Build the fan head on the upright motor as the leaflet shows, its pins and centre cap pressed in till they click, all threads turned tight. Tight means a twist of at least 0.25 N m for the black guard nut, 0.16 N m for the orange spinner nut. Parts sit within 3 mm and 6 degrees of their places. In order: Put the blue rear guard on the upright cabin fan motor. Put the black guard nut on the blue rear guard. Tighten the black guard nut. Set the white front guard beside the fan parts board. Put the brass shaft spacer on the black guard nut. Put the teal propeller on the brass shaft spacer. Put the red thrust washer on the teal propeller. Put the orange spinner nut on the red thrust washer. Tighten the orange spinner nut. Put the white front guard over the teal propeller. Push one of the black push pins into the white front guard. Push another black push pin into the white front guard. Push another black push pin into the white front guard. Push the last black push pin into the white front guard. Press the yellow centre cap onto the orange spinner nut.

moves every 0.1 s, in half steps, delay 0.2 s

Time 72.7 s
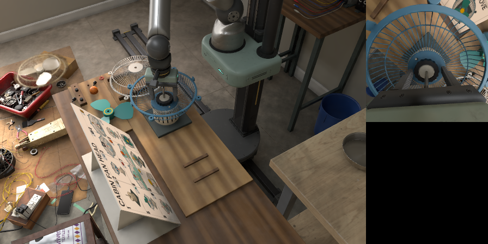C549 R471713465499600500400499502074e484603539

R500500500500390500500
R500500500500394500500e460534521
R500502500500408500500
R500502500500426500500
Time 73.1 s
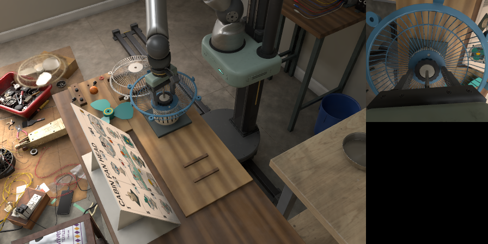C549 R471713466500600500431500428074e476609544

R500500500500458500500
R501500498500486500500
R500500500
hold
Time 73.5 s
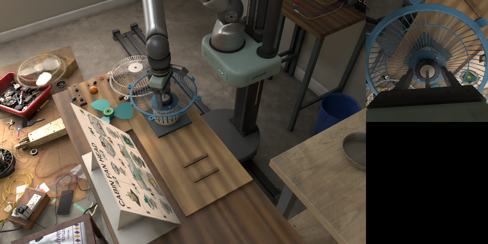C549 R471713465500600500469500405074e470614547

R500500500500502500460
R500500500500502500460
R500500500500500500460
hold
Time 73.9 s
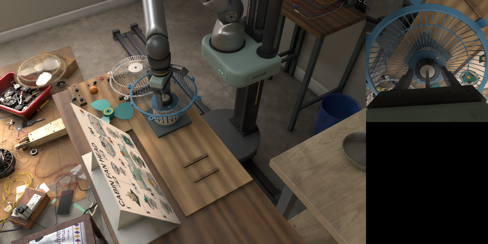C549 R471713465499600500469500405074e470614547

hold
hold
R501500503500500500460
R501500503500500500490
R501500503500504500490
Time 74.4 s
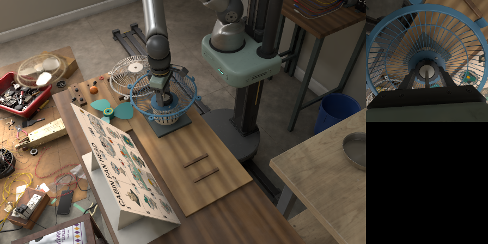C549 R471713465499600500469499405060e470614547

R501500503500528500490
R501500503500558500500
R502500501500582500500e524476485
R500500500500598500500
R500500500500604500500
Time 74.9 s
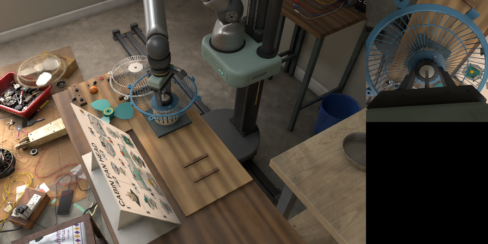C549 R471713465499600500443499418060e473611545

R500500500500604500500
R498500499500604500500e535478480
R498500499500604500500
R498500499500604500500
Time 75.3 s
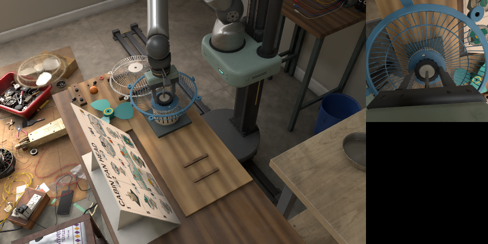C549 R471713465500600500404500473060e480606541

R496500499500604500500
R496500499500604500500e529486481
R496500499499604502500
R496500499499604502500
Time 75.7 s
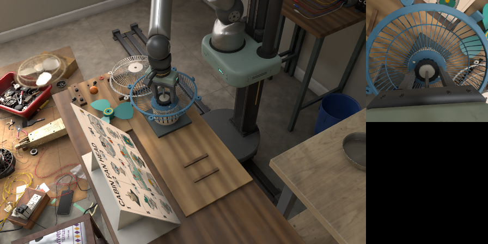C549 R471713465500600500413500549060e488601537

R494500501499606502500
R494500501499604502500e523490484
R493500503499604502500
R493500503499604502500
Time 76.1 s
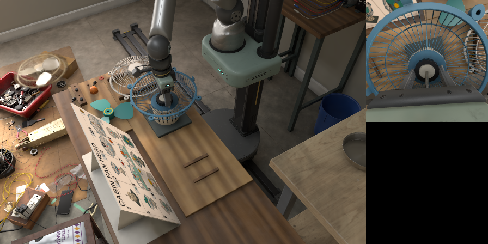C549 R471713465500600500474500596060e494598532

R493500503499606502500
R493500503499604502500
R494500506499602502500
R494500506501590503500
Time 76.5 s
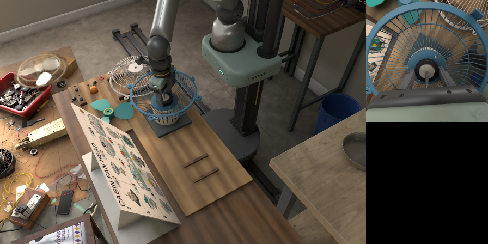C549 R471713465500600500558500581060e501596528

R494500506501570503500e512498493
R494500506501540503500
hold
hold
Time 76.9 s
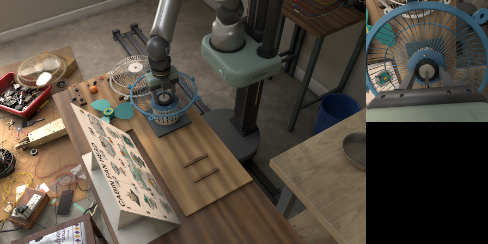C549 R471713465500600500594500534059e504596526

R497500501
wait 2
R497500501500512500500
R497500501500524500500
R497500501500528500500
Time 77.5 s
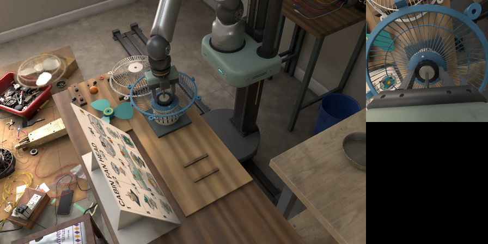C549 R471713465500600500595500531058e504596526

R498500499502528501500
R498500499500522500500
R497500498499514502500
hold
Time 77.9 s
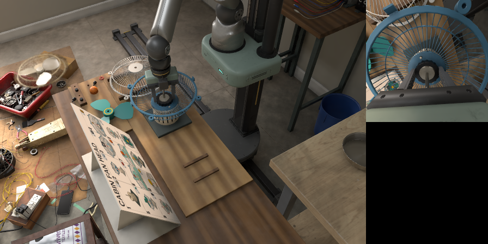C549 R471713466500600501599500516058e505596525

hold
R498500499500504500515
R498500499500502500500
R500500500
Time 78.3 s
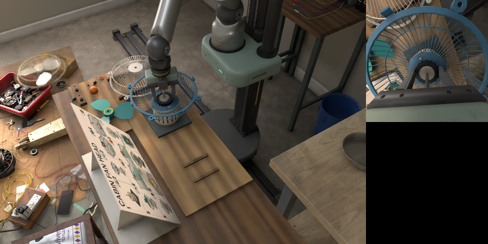C549 R471713466500600500599500514070e505596525

hold
hold
hold
hold
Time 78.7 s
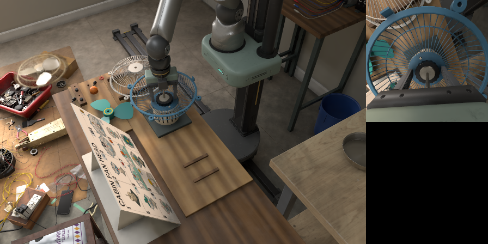C549 R471713466500600500599500514073e505596525

hold
R499482502
R497462505
R491446518
R482438531
R471436548501498498500
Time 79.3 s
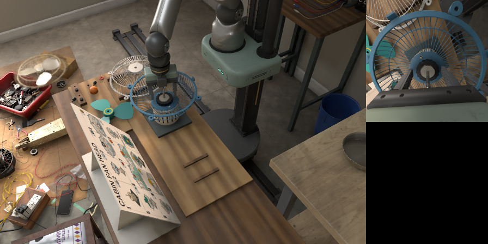C549 R470708467500600500599500514073e508593529

R463444559501494496500
R458464566497486491500
R462482568494476484500
R465504568491464477500
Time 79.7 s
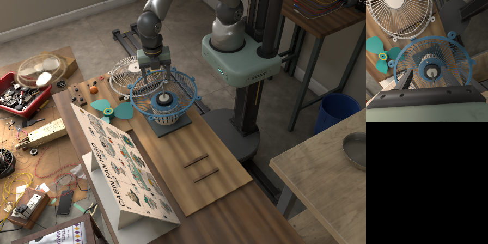C549 R463695478502600500599498517073e511589538

R466520566484456473500
R464526565481452471500
R464528565478450471500e424530531
R467530564474450471500
